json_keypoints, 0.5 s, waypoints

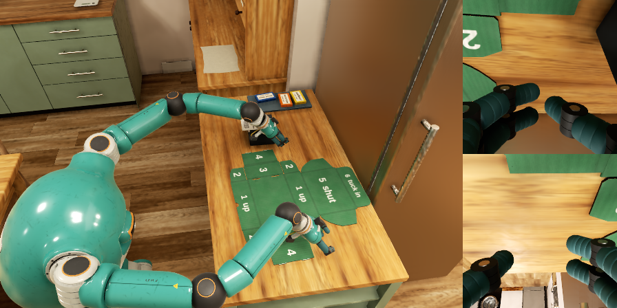R 793 -132 911, 62 3 -78, -5 100 -1, 44, tips 0 -31 145, 12 30 146, -12 30 146. L 760 328 941, 60 14 -79, -12 99 8, 4, tips 0 13 144, 12 -8 145, -12 -8 145. Base. Camera 436 -673 1898, 8 70 -71, 99 -14 -3
{"right": {"points": [718.7, -135.1, 1004.6, 795.0, -164.0, 910.9, 791.7, -99.8, 910.5], "thumb": [0.0, -31.1, 145.2], "index": [11.5, 30.3, 146.3], "middle": [-11.5, 30.3, 146.3]}, "left": {"points": [687.9, 311.0, 1035.3, 758.8, 339.6, 942.1, 761.6, 315.8, 940.0], "thumb": [0.0, 12.7, 143.5], "index": [11.5, -8.4, 144.9], "middle": [-11.5, -8.4, 144.9]}, "base": [0.0, 0.0, 0.000]}

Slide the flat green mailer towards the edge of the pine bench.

{"right": {"points": [708.1, -136.7, 965.3, 784.5, -166.0, 871.6, 781.2, -100.9, 871.2], "thumb": [0.0, -31.5, 145.2], "index": [11.5, 30.9, 146.3], "middle": [-11.5, 30.9, 146.3]}, "left": {"points": [682.8, 301.4, 979.2, 753.6, 332.4, 886.3, 757.0, 302.7, 883.7], "thumb": [0.0, 13.9, 144.8], "index": [11.5, -13.2, 146.5], "middle": [-11.5, -13.2, 146.5]}}
